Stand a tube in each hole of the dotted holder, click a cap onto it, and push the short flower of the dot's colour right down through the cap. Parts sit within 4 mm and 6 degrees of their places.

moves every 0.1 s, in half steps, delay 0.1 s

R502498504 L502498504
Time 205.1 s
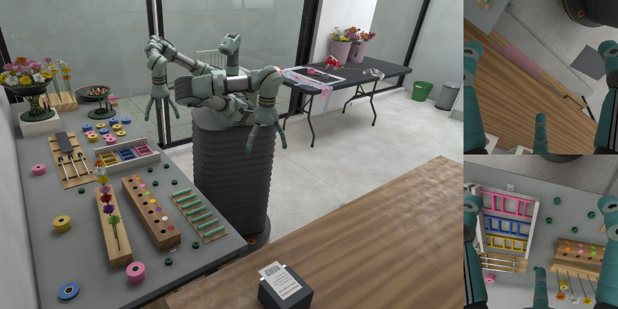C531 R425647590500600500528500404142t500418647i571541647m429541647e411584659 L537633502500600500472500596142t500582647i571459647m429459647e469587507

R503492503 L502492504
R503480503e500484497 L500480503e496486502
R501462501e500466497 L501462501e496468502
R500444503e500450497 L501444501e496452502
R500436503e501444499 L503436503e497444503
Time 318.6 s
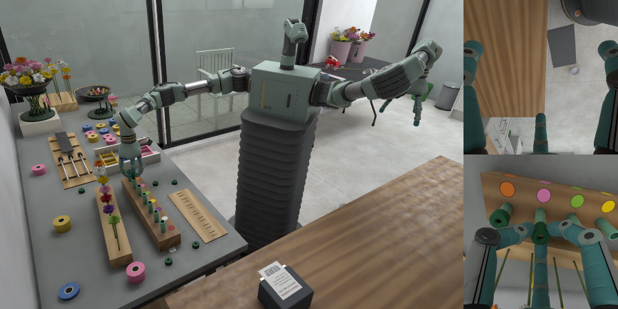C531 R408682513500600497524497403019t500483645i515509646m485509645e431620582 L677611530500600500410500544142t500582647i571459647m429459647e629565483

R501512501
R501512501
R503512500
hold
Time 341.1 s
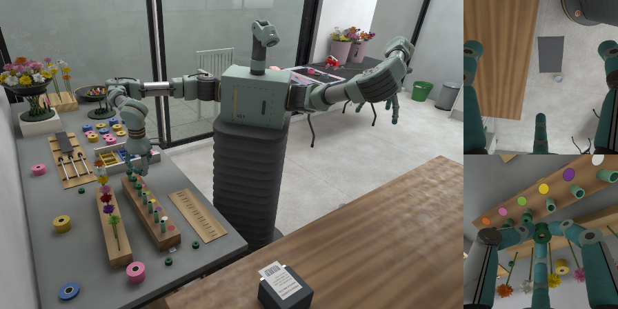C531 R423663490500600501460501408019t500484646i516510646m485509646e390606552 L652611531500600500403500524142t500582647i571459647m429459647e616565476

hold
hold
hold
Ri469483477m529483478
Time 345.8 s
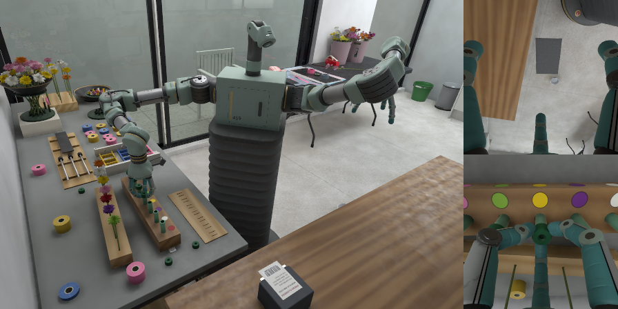C531 R424687488502600498506497400018t500484646i515510645m485509645e386619548 L650611532500600500402500520142t500582647i571459647m429459647e614565474

hold
hold
hold
R499530504
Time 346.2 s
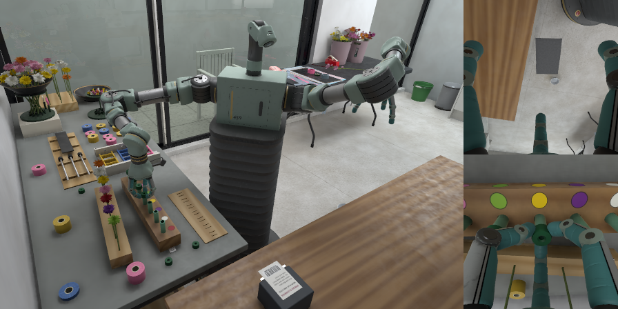C531 R424687488501600497506497400018t500484645i515509645m485509645e386619548 L650611532500600500402500520142t500582647i571459647m429459647e613566473

R499528504t500524486i471483479m529483479
R499518504t500509496i489494495m511494495
R499506504t500499500i500500501m500500501
R499496504t500498500i501501500m499501500
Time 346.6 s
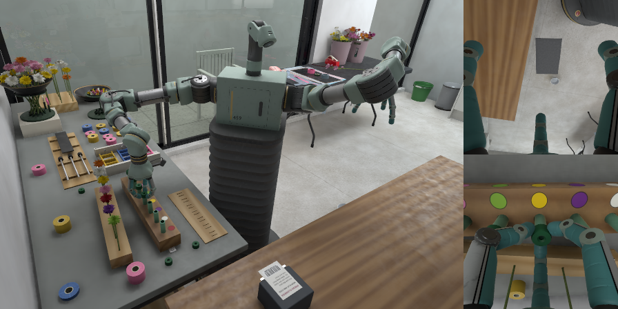C531 R424688488501600498506497400020t500483645i516509645m485509645e386619548 L650611532500600500402500520142t500582647i571459647m429459647e613566473

R499482504t500497500i502501500m498501500
R500462506t500497500i503502500m497502500
R500436506t500490500i508505500m491505500
R493398507500498500500t500491501
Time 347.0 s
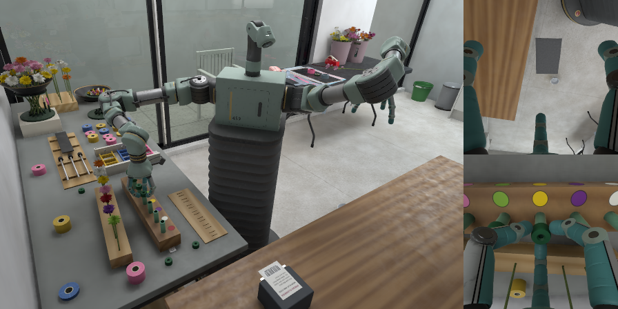C531 R424684488502600498506498400027t500479646i519511646m482511646e386618548 L649611531500600500402500520142t500582647i571459647m429459647e614565474

R478372509500496500500
R444370519500494500500i503501501m497502501
R410388534501494501500
R376424547501494501500t500499500
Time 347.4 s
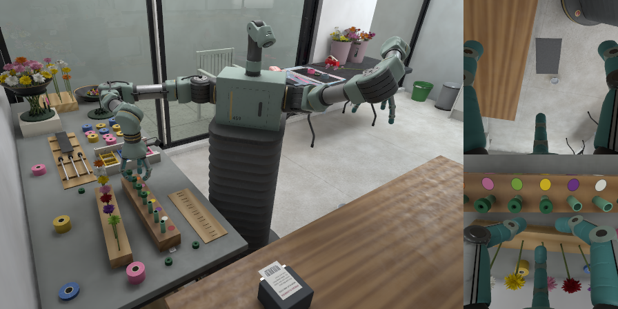C531 R419664490502600498509498400043t500471646i526515646m474515646e384610551 L650611531500600500402500520142t500582647i571459647m429459647e614565474

R358452555501494501500
R347476558501494501500
R346484559501494501500
R344488558501494501500
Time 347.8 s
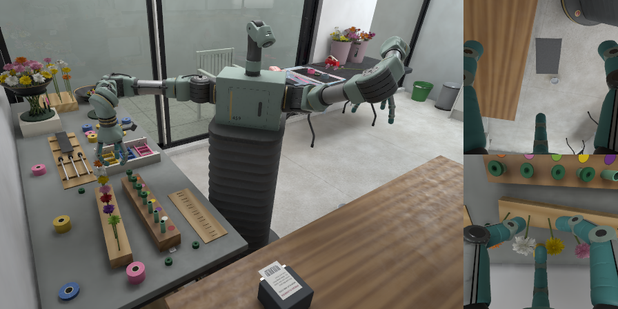C531 R395656499502600499512498401044t500470646i526515647m474515647e382607567 L649611532500600500402500520142t500582647i571459647m429459647e614565474

R346490559500494503500
R347492558500494503500
R353502558500494503500
R365526553500494503500
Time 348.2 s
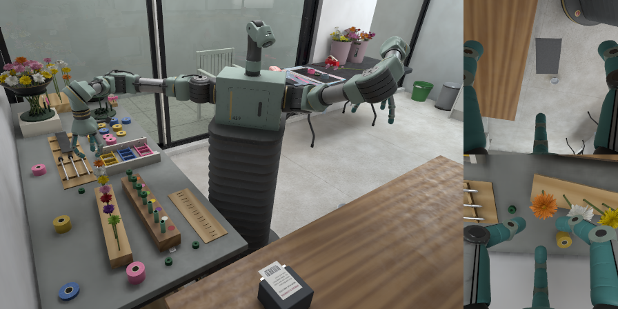C531 R368655510501600499516499401044t500470646i526515647m474515647e383606578 L649611531500600500402500520142t500582647i571459647m429459647e614565474

R383556545500494503500
R414590532500494503500
R444610519500494503500
R475622510500494503500
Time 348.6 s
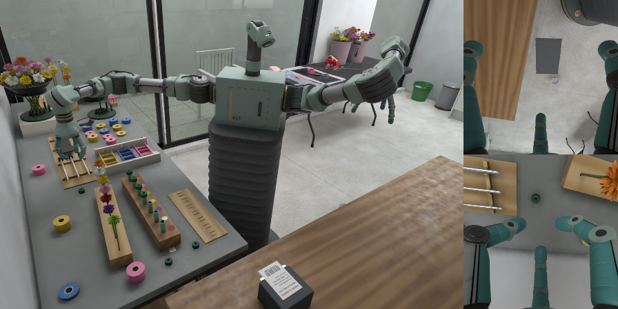C531 R348665518501600499519499402044t500470646i526515647m474515647e383607579 L649611531500600500402500520142t500582647i571459647m429459647e614565474

R492624503500494503500
R501622501
R504618501499496501500
R503602503
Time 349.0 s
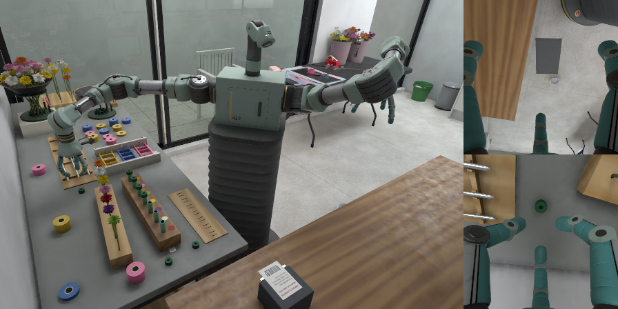C531 R346687518501600500522500402044t500470646i526515647m474515647e383611577 L649611531500600500402500520142t500582647i571459647m429459647e614565474

R501580501
R501546501
R501520501500498500500
hold
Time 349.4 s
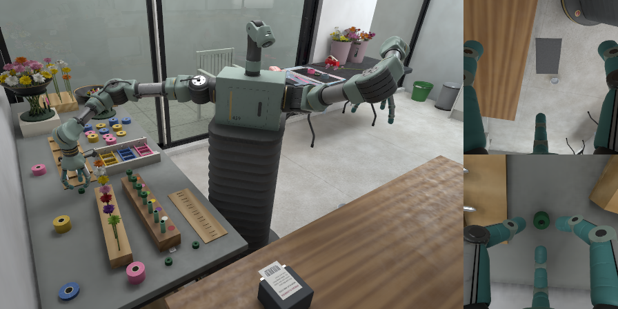C531 R346701518500600500523499403044t500470646i526515647m474515647e383615573 L649611531500600500402500520142t500582647i571459647m429459647e614565474

R503496503
hold
R504498501t500504500i496498500m504498500
R504506501t500503499i495497498m505497498
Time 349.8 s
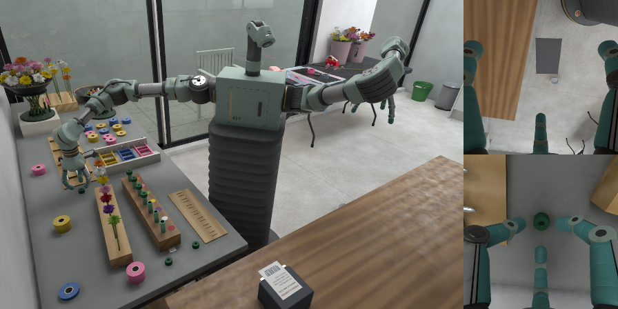C531 R346701519500600500524500403044t500470646i526515647m474515647e383615573 L649611531500600500402500520142t500582647i571459647m429459647e614565474

R507516501500502503500t500512496i485491494m515491494
R507526501t500502500i496498499m503498499
R504530501t500510497i488493495m512493495e499506483
R501526501500500500500t500496502i506504503m494503503
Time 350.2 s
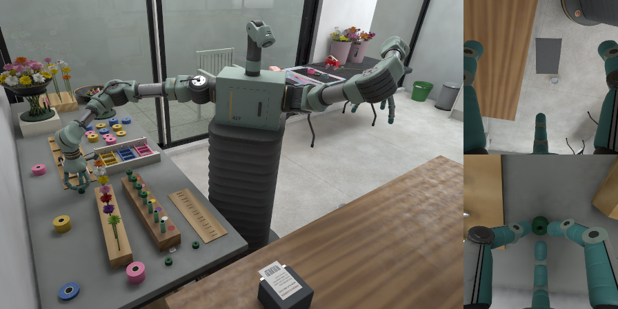C531 R347704519499600500523500403025t500478645i516509644m483510644e383616572 L649611531500600500402500520142t500582647i571459647m429459647e614565474

R500518500
R503508500m492505504
hold
hold
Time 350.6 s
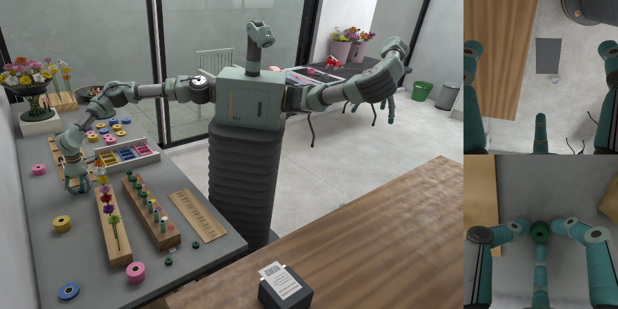C531 R347708518500600500523500403034t500475646i521512646m479512646e383617570 L649611531500600500402500520142t500582647i571459647m429459647e614565474

hold
Rt500503500i497498500m504498500
Rt500504500i496498500m504497500
Rt500504500m505497500
Rt500504500i496498500m505497500
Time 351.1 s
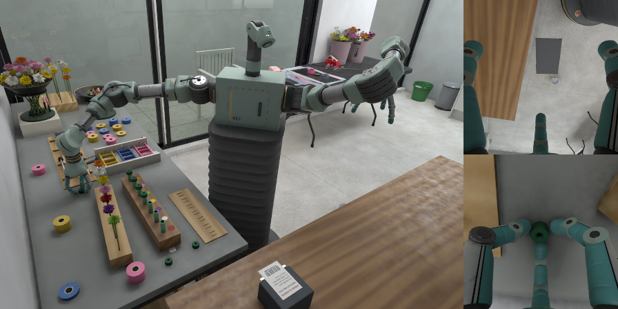C531 R347708518500600500523500403028t500478646i519511646m481511647e383617570 L649611531500600500402500520142t500582647i571459647m429459647e614565474

Rt500504500i496498500m505497500
R501494501t500504500i496498500m505497499
R501474501t500504499i495497498m506496497
R501446501t500513493i483490490m518489489
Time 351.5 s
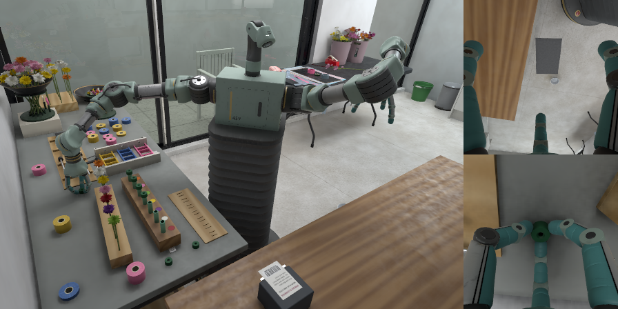C531 R347708518500600500523500403023t500480647i517510647m484509648e383617570 L649611531500600500402500520142t500582647i571459647m429459647e614565474

R501404501t500522488i473484481m528484480
R504370501t500524486i470483478m530483478
R503348503m528484479
R504338501i470484478
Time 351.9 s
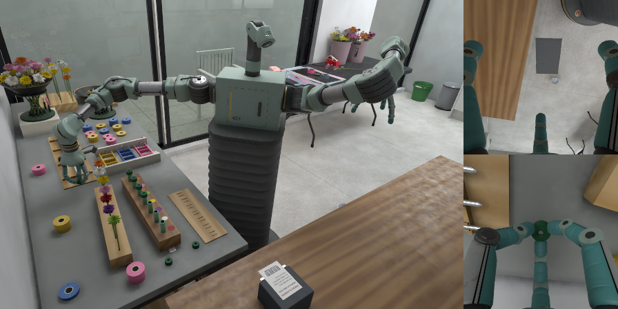C531 R347692518499600500523500403018t500483645i516508646m487507645e382612575 L649611531500600500402500520142t500582647i571459647m429459647e614565474

R506336500
R511338497
R532350489
R560370476
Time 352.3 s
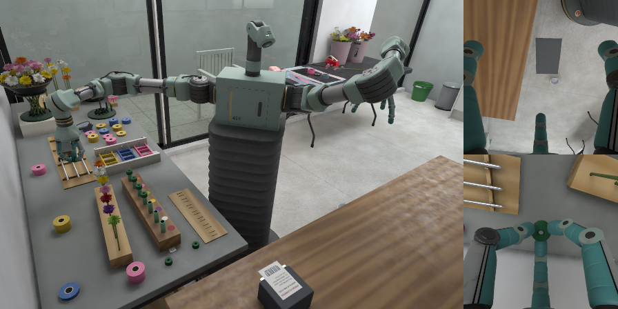C531 R348664518499600500523500403018t500483645i516508646m487507645e383608580 L649611531500600500402500520142t500582647i571459647m429459647e614565474

R597412456
R623454442
R640496436
R644518434
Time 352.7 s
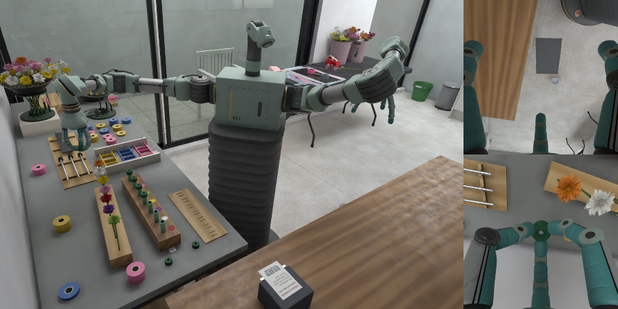C531 R364650510499600500523500403018t500483645i516508646m487508645e382606577 L649611531500600500402500520142t500582647i571459647m429459647e614565474

R646530435e502502442
R644532434e501500431 Le499500499
R644530434i469484477m527485480
R644530434
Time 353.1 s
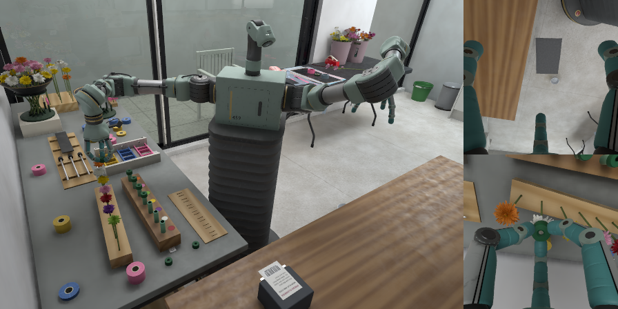C531 R388655497499600500523500403018t500483645i516508646m487508645e382606568 L649611531500600500402500520142t500582647i571459647m429459647e614565474

R646530435
R646530435
R640532436
R633534440
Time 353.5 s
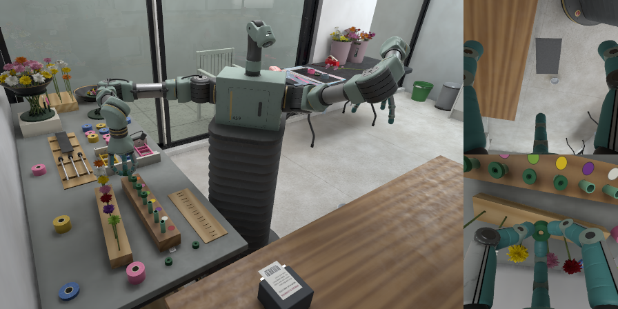C531 R413661485499600500523501403018t500483645i516509646m487508645e384608551 L649611531500600500402500520142t500582647i571459647m429459647e614565474

R612542448
R589550462
R553558478
R524556492
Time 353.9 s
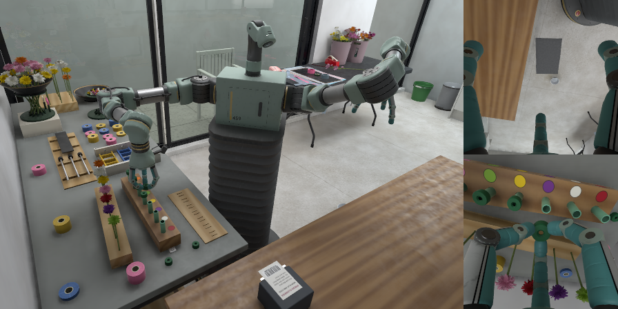C531 R432669476499600501523501403018t500483645i516509646m487508645e390611533 L650611531500600500402500520142t500582647i571459647m429459647e614565474

R504540501
hold
Rt501521488m527486481
hold
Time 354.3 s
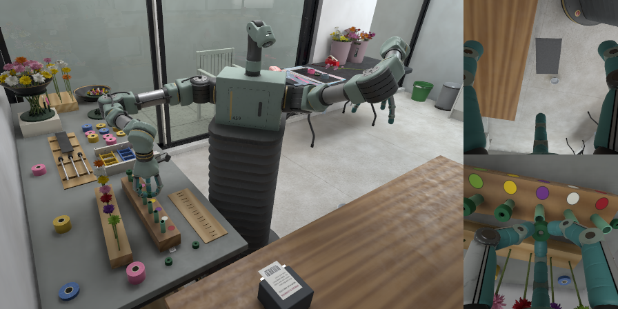C531 R433675475499600500523500403018t500483645i516509646m487508645e391615531 L649611531500600500402500520142t500582647i571459647m429459647e614565474

hold
R496516502506500497500
R492532500510500492500
R492540500510500492500
R496530502
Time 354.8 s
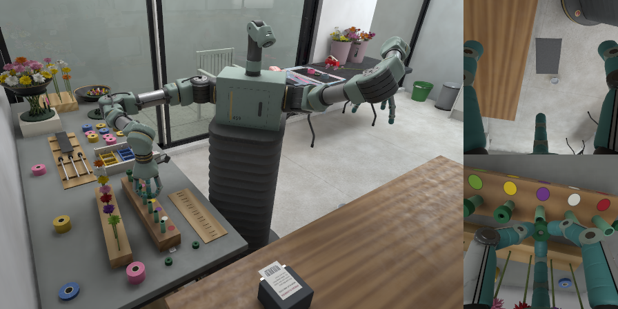C531 R433678475501600503523502403018t500483645i516509646m487508645e391616531 L650611531500600500402500520142t500582647i571459647m429459647e614565474

R500520503
R500512503500500500500
R500512503
R499512501
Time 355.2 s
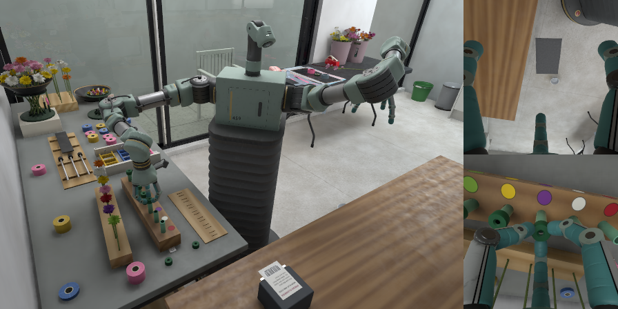C531 R432683475503600505523504403018t500483645i516509646m487508645e392619531 L649611531500600500402500520142t500582647i571459647m429459647e614565474

hold
R500502500
R501498501
hold
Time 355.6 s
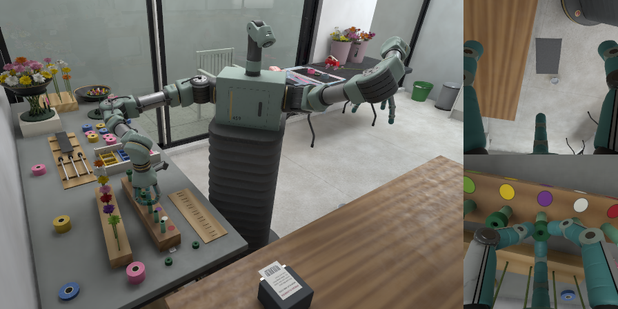C531 R432684475503600505523504403018t500483645i516509646m487508645e392620531 L649611531500600500402500520142t500582647i571459647m429459647e614565474

hold
R500510503t501525485i465482471m531484477
R500522503t501528482i462480467m533482473
R500532503t501528482i462480466m534482472
R500534503t501528482i463479467
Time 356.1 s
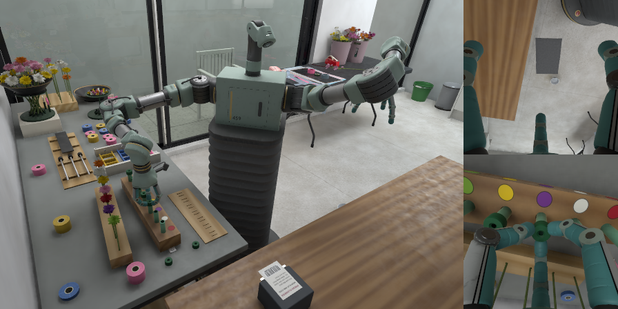C531 R432686475503600505523504403018t500483645i515510645m487508646e392621531 L650611531500600500402500520142t500582647i571459647m429459647e614565474

R499534504i466477470m536480468
hold
hold
hold
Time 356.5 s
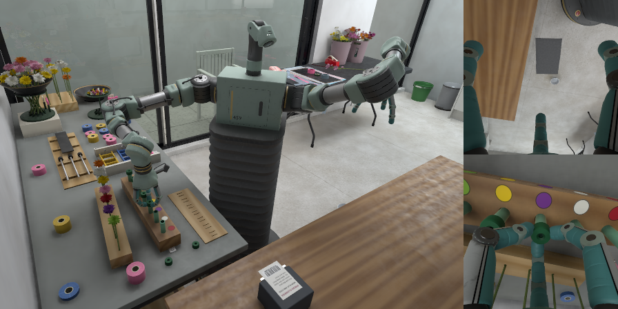C531 R432687475503600504523503403018t500482645i512513644m485503644e392622531 L650611532500600500402500520142t500582647i571459647m429459647e613565474

Ri469476473m536485471
hold
R499526504
R499528504
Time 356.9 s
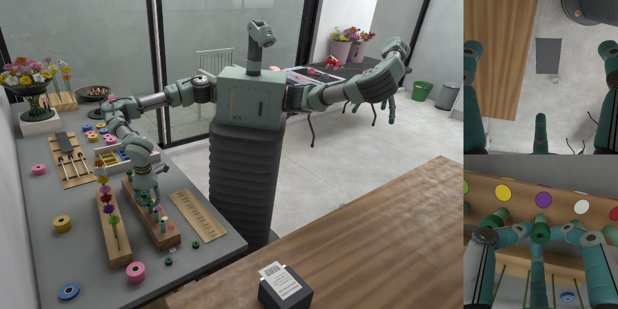C531 R432687474503600504524503403018t500482645i511513643m485502644e392622531 L650611532500600500402500520142t500582647i571459647m429459647e613565474

R499528504
hold
hold
hold
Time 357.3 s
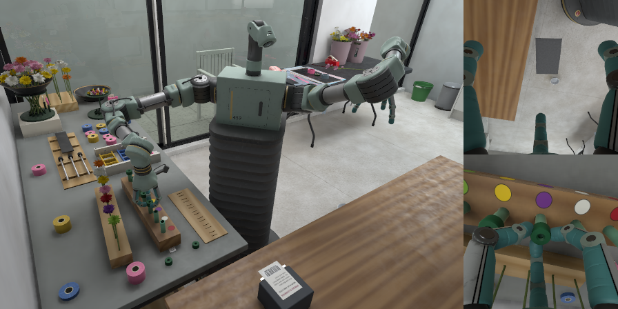C531 R432688474503600504523503403017t500482645i510514643m486501643e392622531 L650611532500600500402500520142t500582647i571459647m429459647e613565474

R499512504t500523487i476481481m527489481
R499500504t500508496i492492495m511497495
R499498504t500499500i501499500m500501500
Rt500498500i503500500m499502500
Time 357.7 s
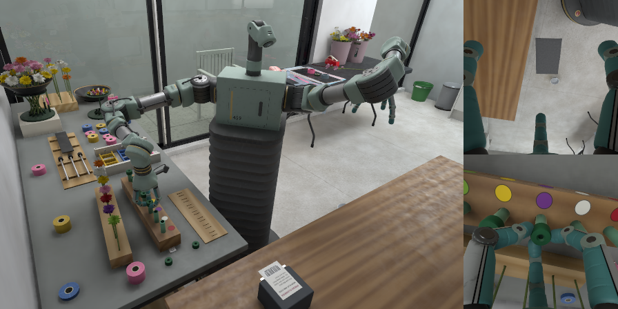C531 R432688475503600505524504403018t500482645i508516643m485499643e392622530 L650611531500600500402500520142t500582647i571459647m429459647e613565474

Rt500497500i504500500m499503500
Rt500497500i504501501m498503500
Rt500491500i511502502m491510502
Rt500492501i513500503m491512503
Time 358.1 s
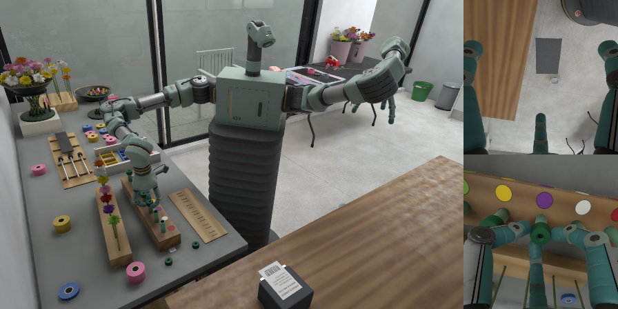C531 R432688475503600505523504403024t500478645i512516643m483502643e392622531 L649611531500600500402500520142t500582647i571459647m429459647e614565474

Rt500495501i510499502
Ri506498502m497506502
hold
hold
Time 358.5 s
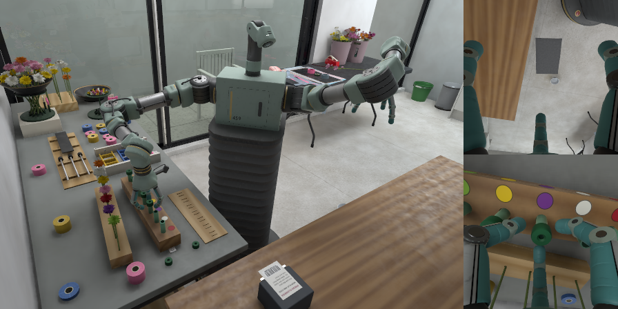C531 R432688475503600505523504403043t500470646i525515646m474513646e392622531 L650611531500600500402500520142t500582647i571459647m429459647e614565474

Rm500501500
R501490501i499499500m501500500
R501480501t500509498i488493496m512494496
R501468501497500503500t500502500i497498500m503499500
R502462504492500506500t500508498i490494496m510495496
R503466506489500506500t500517493i479488488m521488489
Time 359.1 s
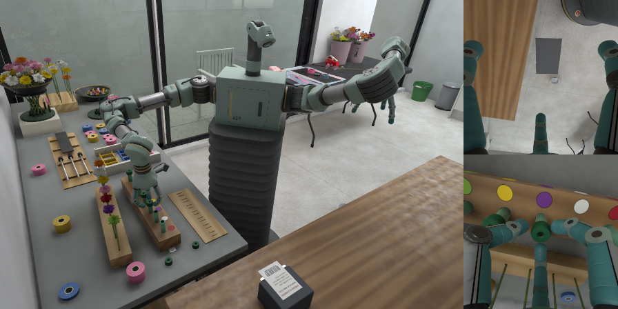C531 R432685475503600505523504403030t500475645i519511645m481511645e392620531 L649611531500600500402500520142t500582647i571459647m429459647e614565474

R503478506t500499501i504502501m497502501
R502490504496500502500m491505504
Rm486508507
hold
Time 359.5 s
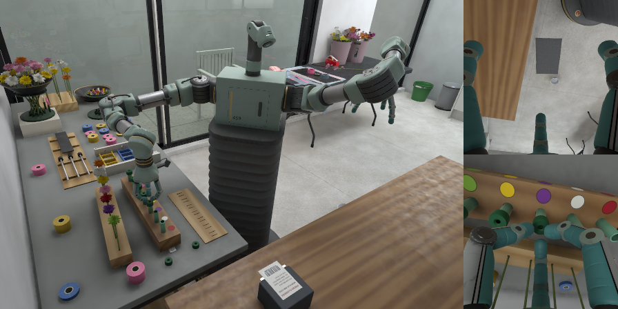C531 R433681475500600500523500403023t500478645i516509644m484509644e391618532 L650611531500600500402500520142t500582647i571459647m429459647e614565474

Ri502501501
hold
Rt500504500i497498500m504498500
Rt500505500i496498500m505497500
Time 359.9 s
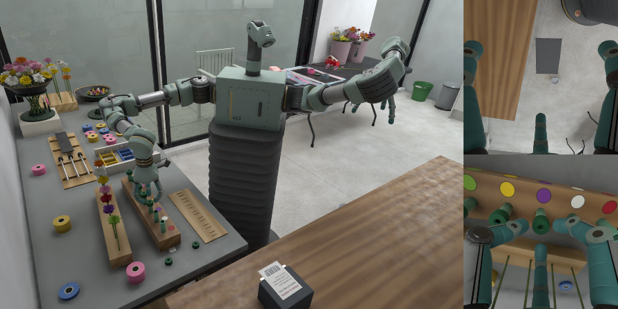C531 R432681475500600500523500403036t500474646i522513646m478513647e391618532 L649611531500600500402500520142t500582647i571459647m429459647e614565474

Ri496498500
Rt500505500i496498500m505497500
Rt500505500i496498500m505497500
Rt500505500i496498500m505497500
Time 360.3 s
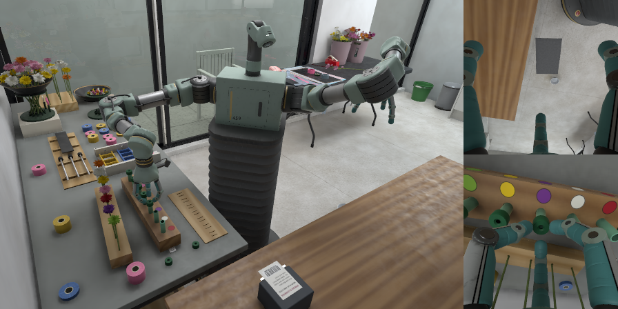C531 R432681475500600500523500403023t500481646i518510646m484510647e391618532 L649611531500600500402500520142t500582647i571459647m429459647e614565474

Rt500505500i496498500m505497500
Rt500505500i496497500m505497500
Rt500505500i496497500m505497499
Rt500505500i496497500m505497499
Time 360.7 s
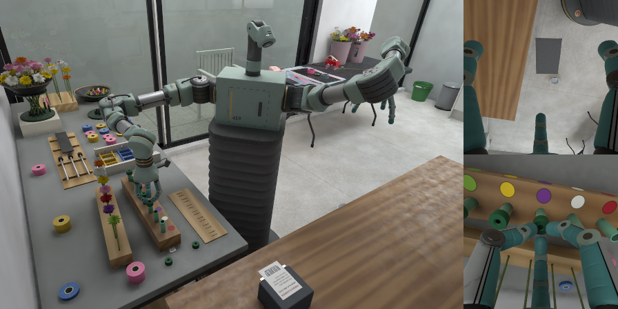C531 R433681475500600500523500403011t500487646i513508647m489506647e391618532 L649611531500600500402500520142t500582647i571459647m429459647e614565474

Rt500505500i496498500m505497500
Rt500505500i496498500
Rt500505500i495498500m504498500
Ri495497500
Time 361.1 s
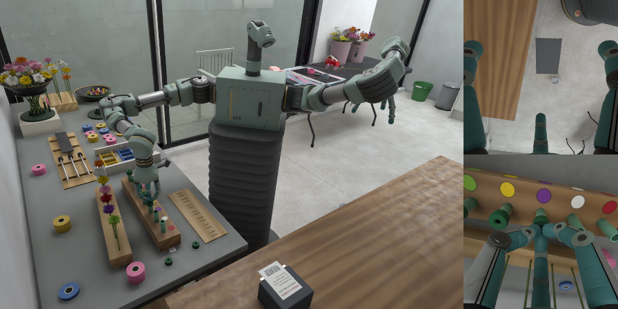C531 R433681475500600500523500403002t500492647i509505647m494504647e391618532 L649611531500600500402500520142t500582647i571459647m429459647e614565474

R501500501i495497500
R501508501t500505498i495497498m506496497
R501520501t500506497i495497496m507495496
R499528501i495497496m506495496
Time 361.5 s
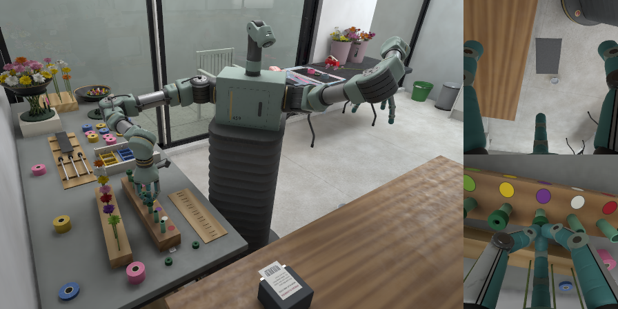C531 R433682475500600500523500403000t500493648i507504648m494504648e391619532 L650611531500600500402500520142t500582647i571459647m429459647e614565474

R499534504t500509495i491495494m511493493
R499536504t500517491i481489487m520487486
Rt500523485i473484478m528483477
hold
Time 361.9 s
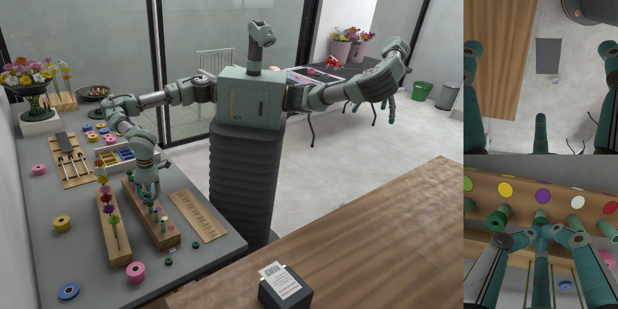C531 R433683475499600498523499403000t500495646i506504646m495504647e391619532 L650611532500600500402500520142t500582647i571459647m429459647e614565474

Rt500522486i474485479
hold
R500530503t500521487m526483479
R500510503t500511492i484491487m516489487
R500490503t500491499i504502497m495501497
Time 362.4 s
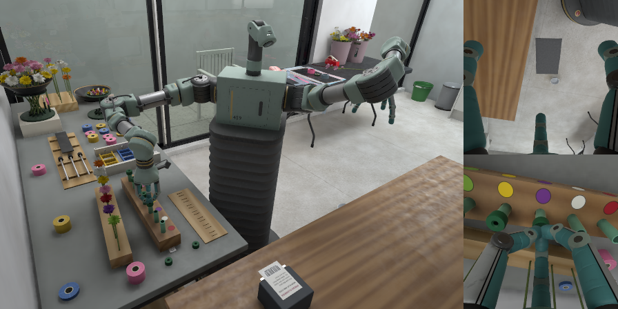C531 R433683475499600499523499403000t500495646i506503646m496504646e391619532 L650611532500600500402500520142t500582647i571459647m429459647e613565473

R506474500t500478500i518511500m480510500
R518462492t500477501i519512501m479511501
R551466476500504500500
R584478455500506500500i508504501
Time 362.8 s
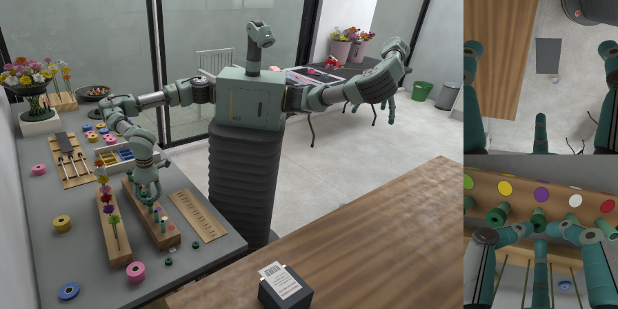C531 R433680474500600500523500403028t500477646i518511645m482510646e392618531 L649611531500600500402500520142t500582647i571459647m429459647e614565474

R617490434500510500500
R635494417500510500500
R643498414500510500500e611506376
R641500414499510499500
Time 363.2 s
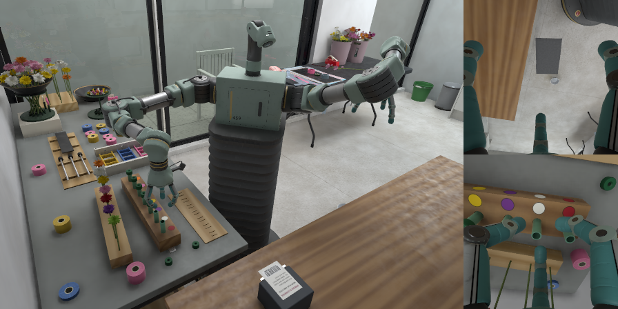C531 R450678464500600500519500402044t500470646i526514646m474515646e402616514 L650611532500600500402500520142t500582647i571459647m429459647e614565474

R631520425497512500500
R613544435497512500500
R576580458497512500500
R539602478499510499500
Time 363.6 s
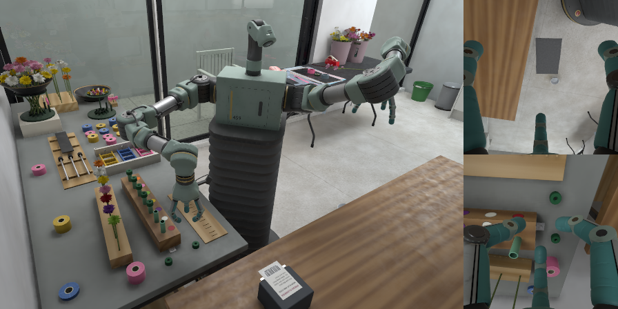C531 R473681449499600500512500401044t500470646i526515646m474515646e421618496 L650611531500600500402500520142t500582647i571459647m429459647e614565474

R508604494499508499500
R499586501
R496550502
R499522504
